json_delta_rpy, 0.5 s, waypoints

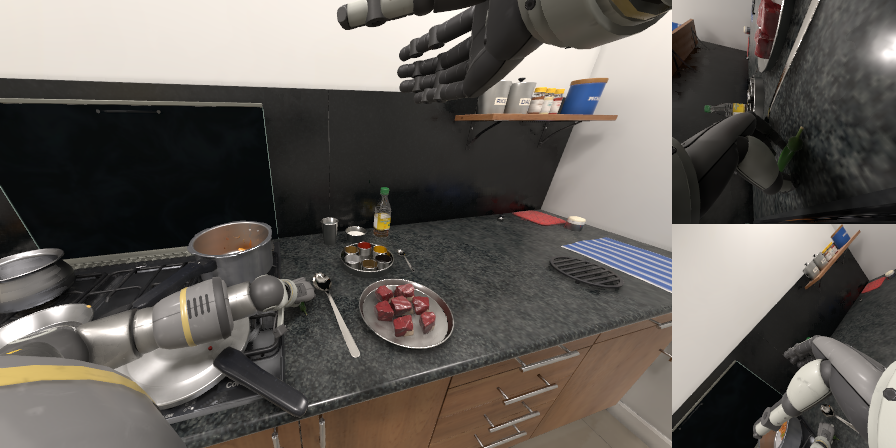R 429 129 542, 12 99 -7, 99 -12 -7, 81, tips 13 -10 103, 18 89 104, 3 90 105, -11 90 102, -24 88 86. L 586 393 8, 31 49 -81, -87 50 -3, 21, tips 9 -15 104, 12 -62 105, 5 -36 62, -9 -34 55, -18 -33 50. Camera 210 46 480, 78 47 -41, 52 -86 0

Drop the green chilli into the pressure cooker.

{"right": {"position": {"x": 1.9, "y": 1.4, "z": 0.0}, "rotation": {"roll": -0.1, "pitch": 0.0, "yaw": 0.0}}, "left": {"position": {"x": 0.0, "y": 0.0, "z": 2.0}, "rotation": {"roll": -0.2, "pitch": 0.5, "yaw": 0.5}, "grip": 0.18, "thumb": {"thumb_x": 4.2, "thumb_y": -4.7, "thumb_z": 1.1}, "index": {"index_x": 1.0, "index_y": 4.1, "index_z": 0.9}, "middle": {"middle_x": -0.1, "middle_y": -0.1, "middle_z": 0.0}, "ring": {"ring_x": 0.0, "ring_y": -0.1, "ring_z": -0.2}, "little": {"little_x": 0.2, "little_y": 0.0, "little_z": -0.1}}}
